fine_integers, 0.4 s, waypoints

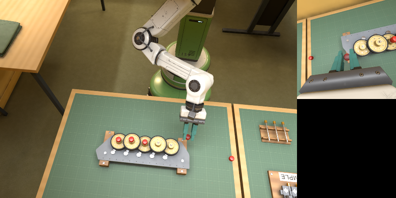R 817 20 120, 62 4 -78, 6 -100 0, 21. Base. Camera 1162 -89 949, -50 -9 -86, -20 98 1
81693,2027,12048,-29466,-896,-10237,2091,0,0,0

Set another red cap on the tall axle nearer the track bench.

84993,-6823,13701,-29973,1851,-10531,7,3,7,0
